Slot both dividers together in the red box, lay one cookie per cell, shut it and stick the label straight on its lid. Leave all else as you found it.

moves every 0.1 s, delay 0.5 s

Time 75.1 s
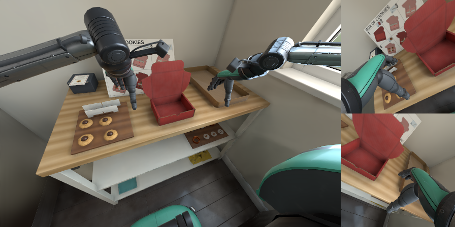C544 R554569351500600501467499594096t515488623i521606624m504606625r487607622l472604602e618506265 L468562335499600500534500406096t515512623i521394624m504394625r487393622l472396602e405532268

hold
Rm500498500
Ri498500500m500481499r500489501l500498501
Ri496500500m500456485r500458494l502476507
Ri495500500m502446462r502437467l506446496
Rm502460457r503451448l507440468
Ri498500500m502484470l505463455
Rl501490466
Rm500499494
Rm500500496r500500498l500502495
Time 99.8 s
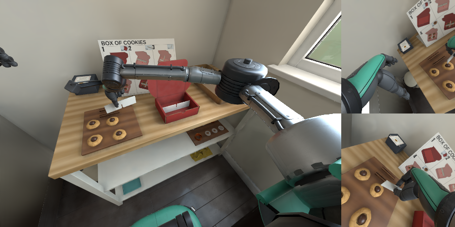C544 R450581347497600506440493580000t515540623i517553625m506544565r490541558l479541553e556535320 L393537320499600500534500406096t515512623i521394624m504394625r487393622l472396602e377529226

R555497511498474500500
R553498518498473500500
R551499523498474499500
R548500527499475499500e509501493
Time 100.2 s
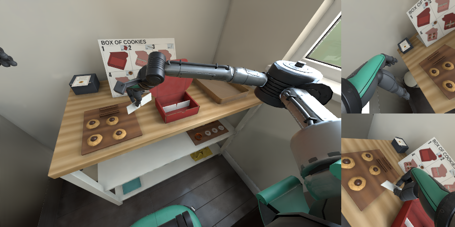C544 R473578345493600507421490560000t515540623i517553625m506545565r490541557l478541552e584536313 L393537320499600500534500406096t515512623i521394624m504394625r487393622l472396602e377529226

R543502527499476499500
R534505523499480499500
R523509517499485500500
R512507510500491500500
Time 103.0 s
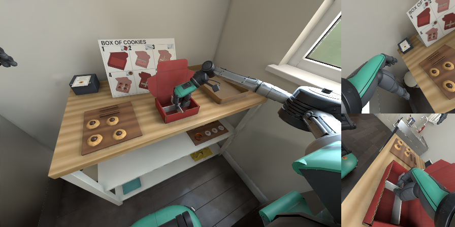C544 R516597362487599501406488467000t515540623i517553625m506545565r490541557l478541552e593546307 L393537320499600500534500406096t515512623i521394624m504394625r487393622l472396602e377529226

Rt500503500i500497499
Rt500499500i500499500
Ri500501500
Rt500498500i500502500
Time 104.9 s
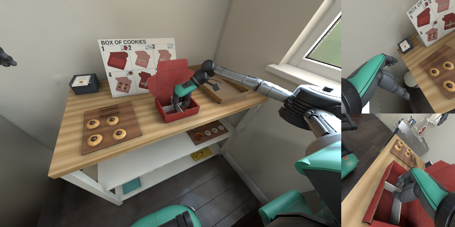C544 R516594362487599501406488467006t515531625i515563625m506543571r490541564l478539559e593544307 L393537320499600500534500406096t515512623i521394624m504394625r487393622l472396602e377529226

hold
R492491494503494500500t500495500i500505500
R482482486506488501500t500489500i500510500
R470481478509484501500t500485500i500515500
R462485472510482501500t500483500i499517500e489494507
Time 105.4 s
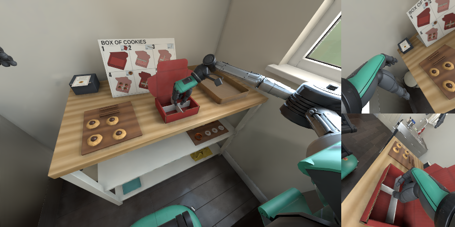C544 R516590362487599501406488467006t515531625i515563625m507543574r490541566l479539559e593544307 L393537320499600500534500406096t515512623i521394624m504394625r487393622l472396602e377529226

R457490469510483501500t500485500i500515500e485496509
R456495469509485501500i500509500e482499510
R455501470506489501500e480501510
R455504471504492501500e478501510
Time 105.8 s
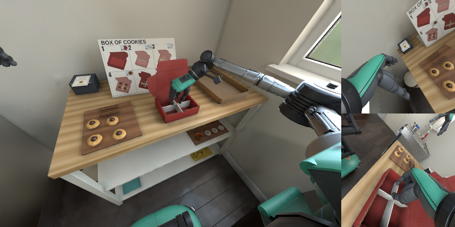C544 R509585357486599507412491453021t515521625i515572625m507543574r490541566l479539559e591543308 L393537320499600500534500406096t515512623i521394624m504394625r487393622l472396602e377529226

R455507472503495501500e476503510
R455508473502497501500e473504510
R454508474501498502500e471504509
R454507474501498502500
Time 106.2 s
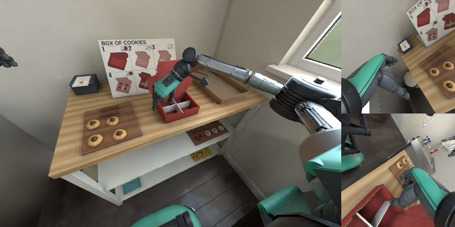C544 R490583345483597516425497434043t515507625i515587626m506543574r490541566l479539559e584542312 L393538320499600500534500406096t515512623i521394624m504394625r487393622l472396602e377529226

R455508475502497501500
R457508476502495502500
R465509480502495502500
R475510485503495501500e479502501
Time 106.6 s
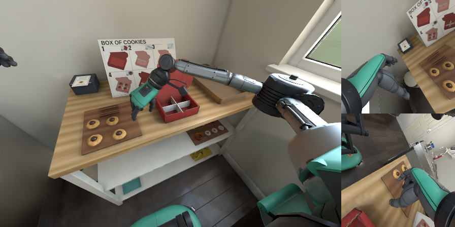C544 R470586334481596518428498430044t515506625i515587626m506543574r490541566l479539559e573543316 L393537320499600500534500406096t515512623i521394624m504394625r487393622l472396602e377529226

R487506492
R496502497501499501500
R500500500
R500500500
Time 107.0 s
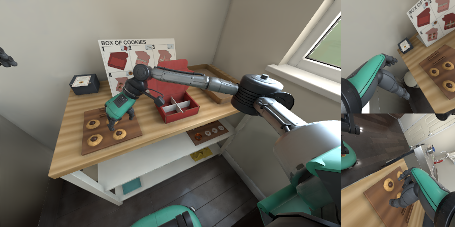C544 R453590324478596519433499426044t515506625i515587626m506543574r490541566l479539559e559546319 L393538320499600500534500406096t515512623i521394624m504394625r487393622l472396602e377529226

hold
hold
hold
hold
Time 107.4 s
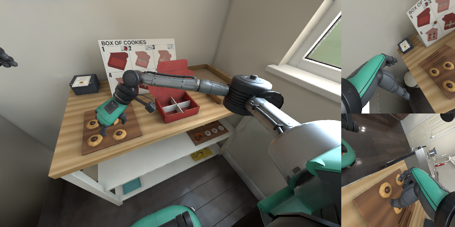C544 R449592323477595520435500424044t515506625i515587626m506543574r490541566l479539559e555546319 L393538320499600500534500406096t515512623i521394624m504394625r487393622l472396602e377529226

R506509500t500502500i500495500
R510518501
R509522501
R504520500t500502500i500495500
R500512500i500495500
R499504500t500502500i500495500
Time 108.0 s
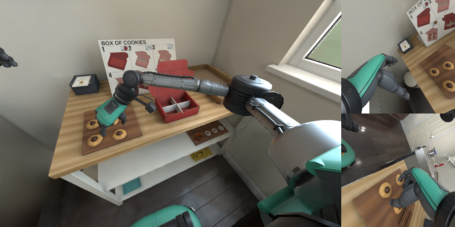C544 R449592323477595520435500424044t515506625i515587626m506543574r490541566l479539559e556546319 L393538320499600500534500406096t515512623i521394624m504394625r487393622l472396602e377529226

Rt500502500i500495500
Rt500503500i500495500
Ri500494500
Rt501503500i501494500
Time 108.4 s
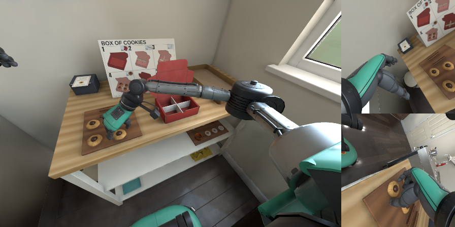C544 R452601323477595520435500424038t515509625i515580626m506543574r490541566l479539559e558550318 L393538320499600500534500406096t515512623i521394624m504394625r487393622l472396602e377529226

Rt501504500i501494500
Rt501504500i501494500
Rt500505500i500493500
Rt500503499i500495499
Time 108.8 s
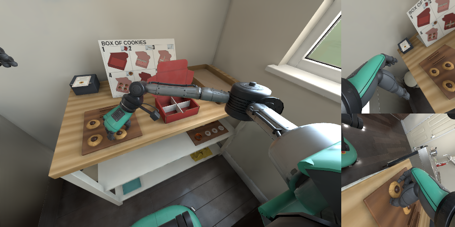C544 R452601323477595520435500424034t514510625i515576626m506543574r490541566l479539559e558550318 L393538320499600500534501406096t515512623i521394624m504394625r487393622l472396602e377529226

R501501501t500507499i501491498m500500498r500500498l500501498
Rm500500497r500500497l501500497
Rt501509499i502490498m500500497r500500497l501500497
R500498500m500500497r500500497l501501498
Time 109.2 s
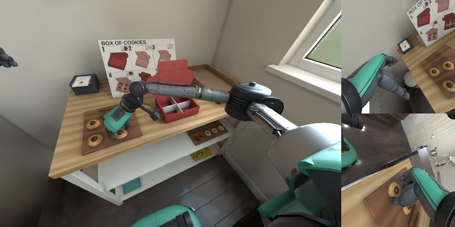C544 R452601323476595520435500424030t515513625i515573626m507543574r490541566l479539559e558550318 L393538320499600500534501406096t515512623i521394624m504394625r487393622l472396602e377529226

R500495500m500500497r500500497l500500498
R500491500t500508499m500500497l500501498
R500488500m500500497r500501498l500501498
hold
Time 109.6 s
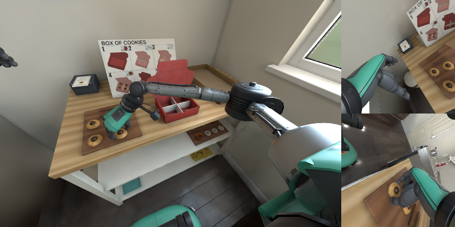C544 R452601323476595520435500424029t515514624i515571625m507543572r490541563l479539557e558550318 L393538320499600500534500406096t515512623i521394624m504394625r487393622l472396602e377529226

hold
R500499500
hold
hold
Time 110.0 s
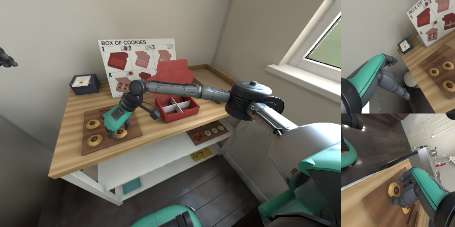C544 R452598323477595520435500424028t515514624i515571625m507543568r490541560l479540554e558549318 L393538320499600500534500406096t515512623i521394624m504394625r487393622l472396602e377529226

hold
R509494509501500500500e507493501
R519488520502500499500
R528485530503500499500
R533486534503500498500
R536485538503501498500
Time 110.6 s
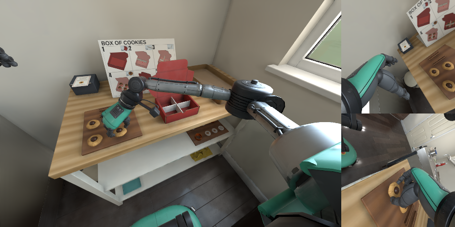C544 R452597323477595520435500424028t515514624i515571625m507543566r490541559l479541554e558549318 L393538320499600500534500406096t515512623i521394624m504394625r487393622l472396602e377529226

R536486538503501497500e518490498
R536486538503500497500e515489498
R536487537502500497500e512490498
R537488538502500497500
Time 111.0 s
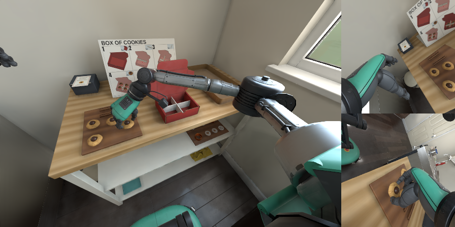C544 R462591334478595524435504424028t515514624i515571625m507543566r490541559l479541554e565545318 L393537320499600500534500406096t515512623i521394624m504394625r487393622l472396602e377529226

R537491538502500497500
R537494538502500497500
R535498536t501509500i500492499m500501499r500501499l500500499
R529504530
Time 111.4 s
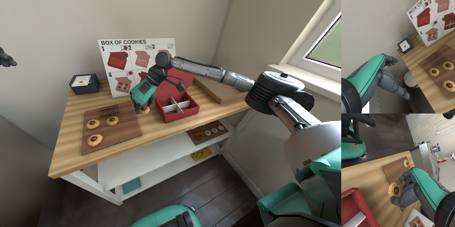C544 R478585350481594528434509425028t515514624i515570625m507543566r490541559l479541554e572541317 L393537320499600500534501406096t515512623i521394624m504394625r487393622l472396602e377529226

R521508521501501499500e501497500
R511506511e501496500
R504501504501500499500t501507499i501493498e500498500
Rt501504499i501495499m500500501l501500501e499501500
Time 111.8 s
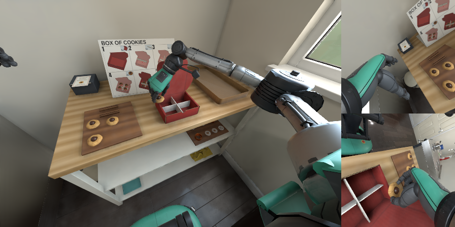C544 R494583366484594530435513425028t515514624i515570625m507544566r490542559l478541553e574540316 L393537320499600500534500406096t515512623i521394624m504394625r487393622l472396602e377529226

R500500500t500505499r500499501
Rm500500502
Rr500499501l500500501
hold
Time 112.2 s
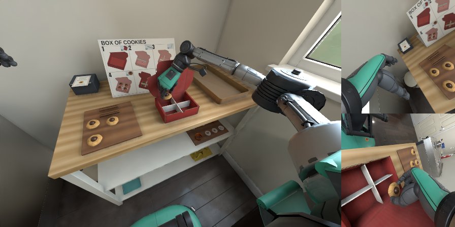C544 R500585372485594530435514426028t515515625i514570626m507544565r490542558l478541553e574539316 L393537320499600500534500406096t515512623i521394624m504394625r487393622l472396602e377529226

hold
R500510497500501500500
R500521495
R500527496500501500500
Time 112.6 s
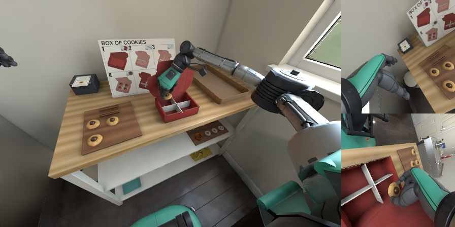C544 R500585372485594530435514426028t515514624i515571626m507544567r490541560l479541554e574540316 L393537320499600500534500406096t515512623i521394624m504394625r487393622l472396602e377529226

R499526498
R499524500
R498520501
R498512501i501494499r500500501
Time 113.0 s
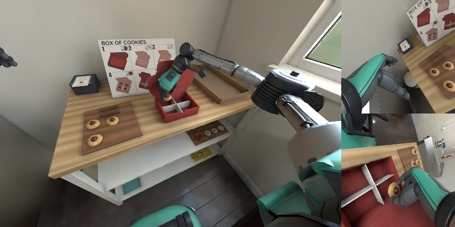C544 R500590371486594531434514426028t515515624i515571626m507544567r490541560l478541554e575542316 L393538320499600500534500406096t515512623i521394624m504394625r487393622l472396602e377529226

Rt500503500i500496499
Rt500503500i500496500
Rt500502500i500497500
Rt500503500i500497500
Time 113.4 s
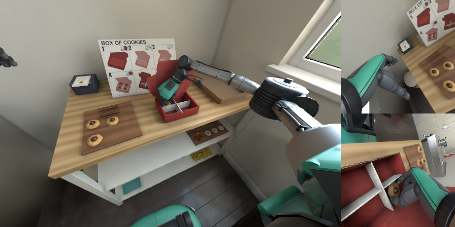C544 R499600371486594531434514426023t515518624i515567625m507544567r490541560l478541554e574546315 L393537320499600500534500406096t515512623i521394624m504394625r487393622l472396602e377529226

Rt500503500i500497500
Rt500501500i500499500
Rt500499500i500501500
Rt500498500i500502500
Rt500497500i500502500
Rt500497500i500503500
Rt500497500
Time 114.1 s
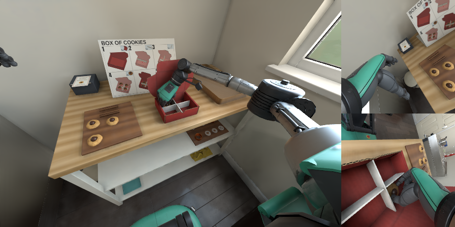C544 R499601371486594531434514426020t515519624i515565625m507544567r490541561l478541554e574546315 L393538320499600500534500406096t515512623i521394624m504394625r487393622l472396602e377529226

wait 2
Rt501500500i500504500m500500502r500500502l500500501
R500499500t500502500i500505500m500499503r500499503l500500502
R500491500t500503500i500505500m500499504r500499503
R500479500t500503500m500500503r500500502l500500502
R500470500
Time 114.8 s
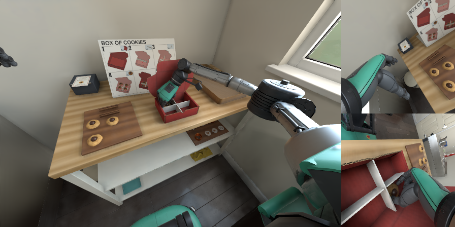C544 R499601371486594531434514426025t515516624i515568625m507544567r490541561l478541554e574546315 L393537320499600500534500406096t515512623i521394624m504394625r487393622l472396602e377529226

R500468500m500500502r500500501
R500477500r500500501l500499501
Rr500500501
R500499500
